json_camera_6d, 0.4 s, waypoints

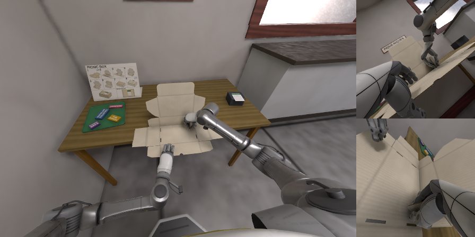R 85 56 841, 8 52 85, -96 -20 21, 0, tips 17 40 133, 23 55 133, 6 54 134, -11 55 130. L -42 212 694, 5 2 100, -6 100 -2, 74, tips 11 -6 134, 25 -96 136, 6 -96 135, -11 -97 131. Base. Head -11 44. Camera 1446, 0 -72 -70
{"right": {"position": [0.085, 0.056, 0.841], "rotation": [-0.280, 0.831, -0.481, -0.957, -0.200, 0.211], "gripper": 0.000, "thumb": [0.017, 0.040, 0.133], "index": [0.023, 0.055, 0.133], "middle": [0.006, 0.054, 0.134], "ring": [-0.011, 0.055, 0.130]}, "left": {"position": [-0.042, 0.212, 0.694], "rotation": [0.996, 0.064, -0.055, -0.065, 0.998, -0.019], "gripper": 0.074, "thumb": [0.011, -0.006, 0.134], "index": [0.025, -0.096, 0.136], "middle": [0.006, -0.096, 0.135], "ring": [-0.011, -0.097, 0.131]}, "base": [0.000, 0.000, 0.000], "head": [-0.187, 0.773]}

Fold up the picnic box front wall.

{"right": {"position": [0.090, 0.067, 0.854], "rotation": [-0.278, 0.831, -0.481, -0.956, -0.192, 0.221], "gripper": 0.000, "thumb": [0.019, 0.057, 0.127], "index": [0.023, 0.048, 0.130], "middle": [0.006, 0.053, 0.133], "ring": [-0.011, 0.055, 0.130]}, "left": {"position": [-0.046, 0.173, 0.704], "rotation": [0.996, 0.060, -0.058, -0.061, 0.998, -0.010], "gripper": 0.074, "thumb": [0.011, -0.005, 0.134], "index": [0.025, -0.096, 0.136], "middle": [0.006, -0.096, 0.135], "ring": [-0.011, -0.097, 0.131]}, "base": [0.000, 0.000, 0.000], "head": [-0.187, 0.773]}
